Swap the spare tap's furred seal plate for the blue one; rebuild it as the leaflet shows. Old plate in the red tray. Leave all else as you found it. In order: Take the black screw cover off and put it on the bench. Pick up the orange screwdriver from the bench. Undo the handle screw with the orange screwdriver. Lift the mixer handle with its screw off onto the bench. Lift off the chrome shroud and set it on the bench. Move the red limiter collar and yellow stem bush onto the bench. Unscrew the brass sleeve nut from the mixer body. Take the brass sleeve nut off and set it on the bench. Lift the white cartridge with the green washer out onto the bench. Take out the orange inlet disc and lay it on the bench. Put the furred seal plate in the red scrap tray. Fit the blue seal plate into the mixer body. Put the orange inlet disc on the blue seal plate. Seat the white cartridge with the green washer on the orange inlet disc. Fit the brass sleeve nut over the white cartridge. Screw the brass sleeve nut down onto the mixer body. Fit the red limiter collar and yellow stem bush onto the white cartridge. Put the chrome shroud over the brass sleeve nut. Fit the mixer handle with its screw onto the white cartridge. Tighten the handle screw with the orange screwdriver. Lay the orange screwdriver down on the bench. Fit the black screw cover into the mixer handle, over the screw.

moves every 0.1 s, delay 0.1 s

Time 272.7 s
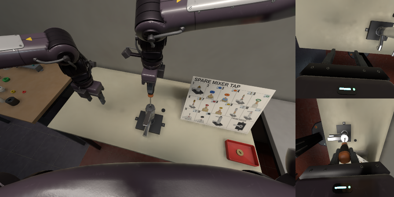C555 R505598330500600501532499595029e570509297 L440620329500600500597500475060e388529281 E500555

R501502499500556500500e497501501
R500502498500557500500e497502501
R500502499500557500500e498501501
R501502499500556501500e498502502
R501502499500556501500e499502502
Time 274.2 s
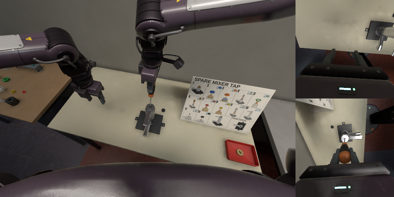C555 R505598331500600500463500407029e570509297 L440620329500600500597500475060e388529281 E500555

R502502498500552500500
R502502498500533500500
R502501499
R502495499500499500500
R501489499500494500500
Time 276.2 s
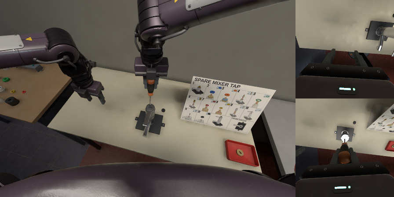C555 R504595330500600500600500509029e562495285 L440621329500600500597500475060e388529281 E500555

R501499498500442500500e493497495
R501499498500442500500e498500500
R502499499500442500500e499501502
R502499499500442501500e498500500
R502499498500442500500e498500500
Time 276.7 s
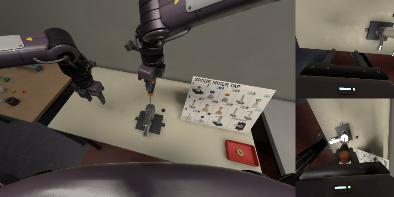C555 R505595330500600500536500593029e560492282 L440621329500600500597500475060e389529281 E500555

R502499498500442500500e498501502
R502500498500445500500e499502503
R502502499500459500500e500504505
R501504499500475500500 L501499499
R501503499500488500500
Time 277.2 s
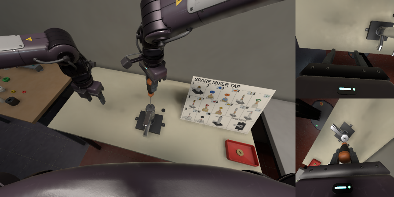C555 R505596330500600500447500585029e561492283 L440621329500600500597500475060e389529281 E500555

hold
hold
R501503498
R501506499
R502505499
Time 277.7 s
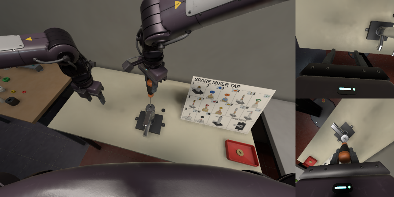C555 R505598330500600500442500581029e560493283 L440621329500600500597500475060e389529281 E500555

hold
hold
R501502499500524500500
R501502499500548500500
R501502499500556500500
R501502499500557501500
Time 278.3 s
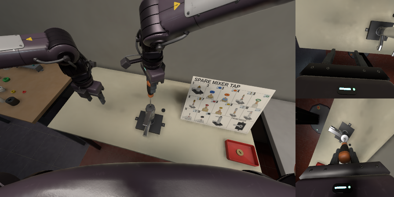C555 R505598330501600500473500596029e562495286 L440621329500600500597500475060e389529281 E500555

R501502499500558501500
R501502498500558501500
R501502498500557500500e505514511
R500502499500557500500
R501502499500558500500
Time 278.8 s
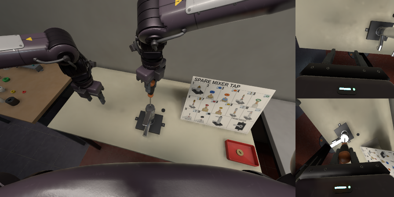C555 R505598330500600500572499569029e566502292 L439620329500600500597500475060e388529281 E500555

R501502499500557501500
R501502499500557501500e505513510
R501502499500557501500
R501502499500558501500e501507505
R501502499500558501500e500504502
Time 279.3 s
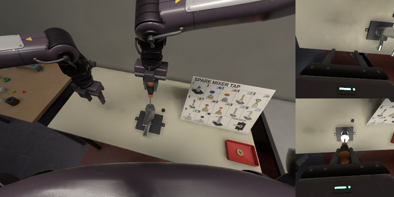C555 R504598330501600500595500469029e569509297 L440621329500600500597500475060e388529281 E500555

R501502499500557500500e499501501
R501502499500557500500e499503502
R502502499500557501500e500502501
R502502499500557501500e501504502
R502502499500558500500e500502502
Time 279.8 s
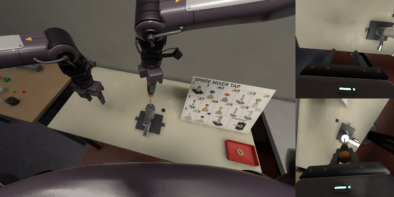C555 R505598331500600500517500401029e570509297 L439620329500600500597500475060e389529281 E500555

R502502499500558500500e500504503
R502502499500557500500e500502501
R502502498500553500500e500503502
R502502498500533500500
R502501499
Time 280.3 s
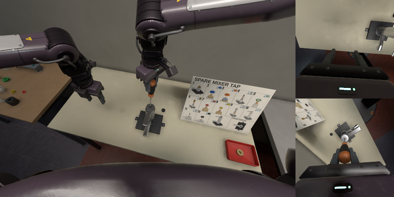C555 R505598331500600500422500437029e570510297 L439620329500600500597500475060e389529281 E500555

R502495499500500500500
R501489499500495500500
R501490498500490500500
R501496498500483500500
R501499498501466500500e495492495
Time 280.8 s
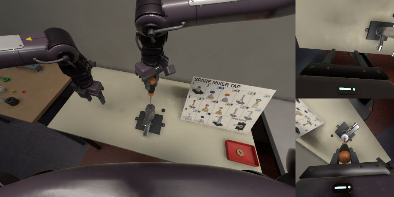C555 R505595330500600499421500438029e570509296 L439620329500600500597500475060e388529281 E500555

R501499499500450501500
R501499499500444500500
R500499499500443500500
R500499499500442500500
R501499499500442500500
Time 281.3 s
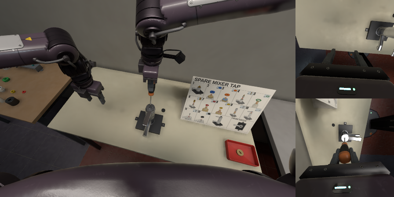C555 R505595330500600499499499400029e568504293 L439620329500600500597500475060e388529281 E500555

R501499498501442500500e491488490
R501500498501442501500
R501499498500442501500e490488489
R502499498500442500500
R501499498500442500500
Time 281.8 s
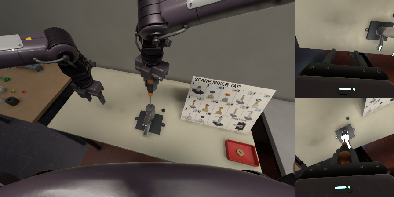C555 R504595330500600500589500455029e564497287 L440620329500600500597500475060e388529281 E500555

R501499498500443500500
R502499498500442500500e492494494
R502499498500442500500e496498498
R502499498500442501500e497499499
R502499499500442501500e498500500
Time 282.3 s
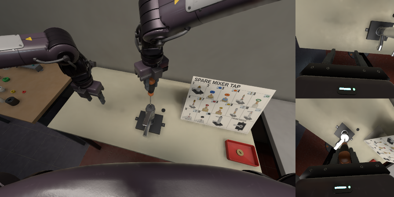C555 R505595330501600500580500560029e560493283 L440620329500600500597500475060e389529281 E500555

R502499499500442500500e498502502
R501499498500442500500e498501502
R501500498500442500500e498501502
R502500499500445500500
R502502499500459500500e498502502
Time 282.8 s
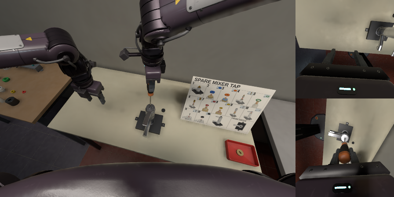C555 R505595330500600500482500598029e560492282 L440620329500600500597500475060e389529281 E500555

R501504498500475500500
R501507498500488500500e500506508
R501507499
R501505499
hold
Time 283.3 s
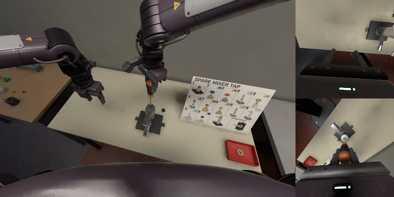C555 R505598330500600500441500581029e560493284 L440620329500600500597500475060e389529281 E500555

hold
R502502498500524501500
R502502499500548501500
R501502499499557500500
R501502499499558500500
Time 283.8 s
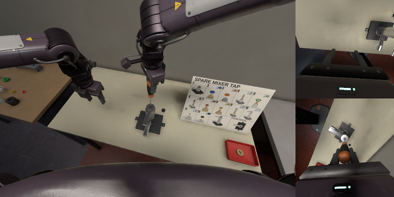C555 R505598330500600501473499596029e562496286 L440621329500600500597500475060e389529281 E500555

R501502498500557500500
R501502498500557500500e506513511
R501502498500558500500
R501502499500558500500
R501502499500558501500
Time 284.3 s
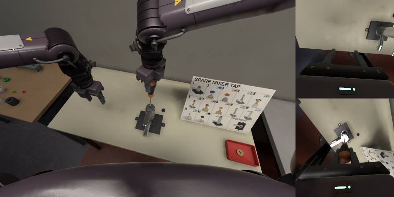C555 R505598330501600500572499569029e566502292 L439620329500600500597500475060e388529281 E500555

R501502499500558501500e504514510
R501502499500557500500
R501502499500557500500
R501502499500558501500e501506505
R501502499500558501500
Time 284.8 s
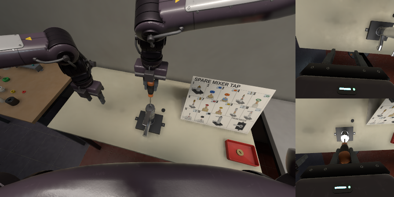C555 R505598330501600500595499469029e569509297 L439620329500600500597500475060e388529281 E500555

R501502499500558500500e499502501
R501502499500558500500e499502501
R502502499500557500500e500501501
R502502499500557501500e500501501
R502502499500558501500e500501500
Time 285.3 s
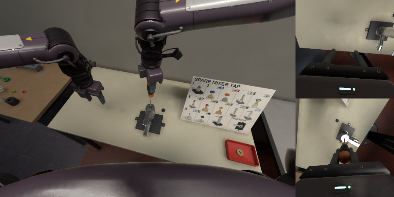C555 R505598331501600500517500401029e570510297 L439620329500600500597500475060e388529281 E500555

R501502499500558500500e499503502
R501502498500557500500e499502502
R501502498500553500500
R502502498500534500500
R502501499
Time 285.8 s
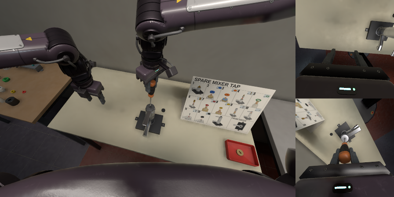C555 R505598331500600500422500437029e570510298 L439620329500600500597500475060e388529281 E500555

R502495499500500501500
R501489499500495500500
R501490498500490500500
R501496498500483500500
R501499499501466500500
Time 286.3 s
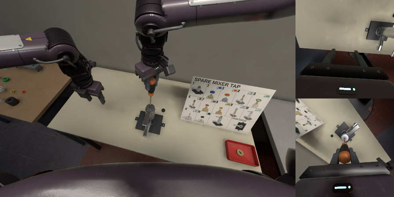C555 R505595330500600499421500438029e571509297 L439620329500600500597500475060e388529281 E500555

R501499499501450500500
R501499499500444500500e493489493
R501499499500442500500
R500499498500442500500e491488491
R500499498500443500500
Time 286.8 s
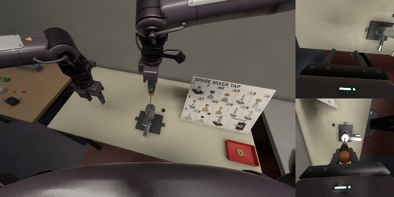C555 R505595330500600500499500400029e569505294 L439620329500600500597500475060e388529281 E500555

R501499498500442500500
R501500498500442500500e491487490
R501499499500442501500
R501499499500442501500
R502499498501442500500e489489489
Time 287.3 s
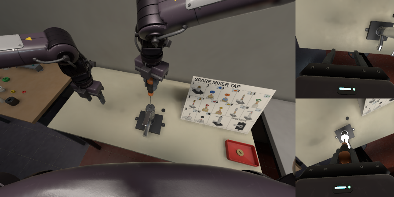C555 R504595330500600500589499455029e564498288 L440620329500600500597500475060e388529281 E500555

R501499498501442500500
R501499498500442500500
R501499498500442500500e495497497
R502499498500442501500e499501501
R503500499500442500500e500502502
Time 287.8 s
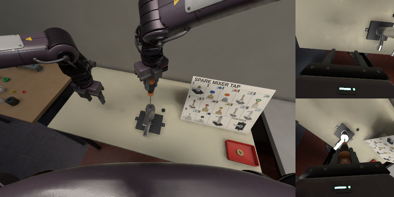C555 R505595330501600500580499560029e560493283 L440620329500600500597500475060e389529281 E500555

R502499499500442500500e498501501
R501499498500442500500e496500500
R501499498500442500500e498501501
R502499499500445500500e498502502
R502502499500459500500e499503504
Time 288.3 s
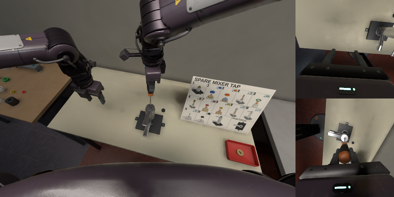C555 R505595330500600500482500598029e560492282 L440620329500600500597500475060e388529281 E500555

R502505499500475500500e500505507
R501507498500488500500e499506508
R501507498
R501504498
R501502498
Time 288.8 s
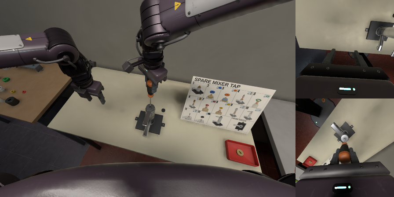C555 R505598330500600500442500581029e561494284 L440620329500600500597500475060e388529281 E500555

hold
hold
R501502499499524500500
R501502499499548501500
R501502499500557501500
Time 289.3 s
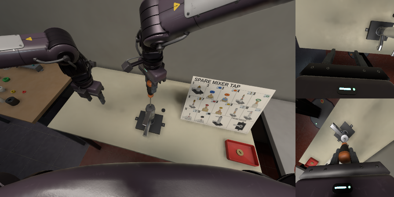C555 R505598330500600500454500589029e561495286 L440620329500600500597500475060e389529281 E500555

R501502499500558500500
R501502498500557500500
R501502498500557500500e507513511
R501502498500558501500
R501502499500558501500
